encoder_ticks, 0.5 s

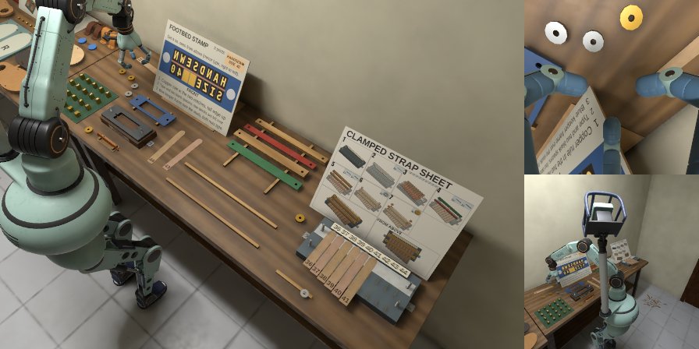R joints -29 36 83 -5 53 27, 494 273 931, 1 0 -100, 100 7 1, 48, tips 0 -32 133, 27 16 133, -27 16 133. Torso joints 268. Base. Camera -243 -992 1954, 48 39 -79, 63 -77 0
1724,2463,2989,1986,2655,2359,48,0,-32,133,27,16,133,-27,16,133,268,0,0,2048

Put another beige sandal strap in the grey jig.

1717,2715,2539,1994,2848,2463,48,0,-32,133,27,15,133,-27,16,133,268,0,0,2048
